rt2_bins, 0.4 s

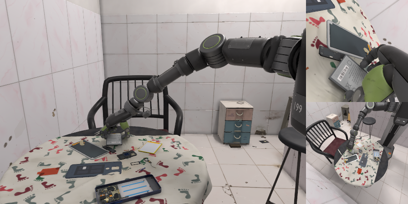R 606 -362 22, 10 -12 -99, 96 26 7, 35, tips 19 16 101, 19 84 100, 6 50 61, -12 47 56, -26 46 51. Camera 399 429 383, 6 -96 -26, -100 -6 -1

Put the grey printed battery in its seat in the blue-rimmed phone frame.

0 131 129 128 128 128 128 193 128 128 128 128 128 128 128 128 128 128 128 128 128 128 128
